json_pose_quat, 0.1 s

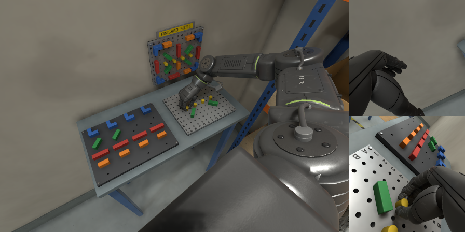R 448 -388 910, 1 3 -100, 14 99 4, 7, tips 13 29 104, 20 50 105, 5 48 105, -8 36 47, -18 35 43. L 460 220 1209, 0 0 -100, -100 0 0, 81, tips 13 10 103, 18 -89 104, 3 -90 105, -11 -90 102, -24 -88 86. Base. Head -38 53. Camera 111 -47 1480, 47 -37 -80, -62 -78 0
{"right": {"position": [0.448, -0.388, 0.910], "rotation": [0.006, 0.072, 0.997, 0.018], "gripper": 0.007, "thumb": [0.013, 0.029, 0.104], "index": [0.020, 0.050, 0.105], "middle": [0.005, 0.048, 0.105], "ring": [-0.008, 0.036, 0.047], "little": [-0.018, 0.035, 0.043]}, "left": {"position": [0.460, 0.220, 1.209], "rotation": [0.000, 0.707, -0.707, -0.001], "gripper": 0.081, "thumb": [0.013, 0.010, 0.103], "index": [0.018, -0.089, 0.104], "middle": [0.003, -0.090, 0.105], "ring": [-0.011, -0.090, 0.102], "little": [-0.024, -0.088, 0.086]}, "base": [0.000, 0.000, 0.000], "head": [-0.672, 0.924]}

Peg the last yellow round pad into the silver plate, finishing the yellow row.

{"right": {"position": [0.448, -0.389, 0.910], "gripper": 0.000, "thumb": [0.013, 0.030, 0.104], "ring": [-0.009, 0.036, 0.046], "little": [-0.018, 0.034, 0.043]}}
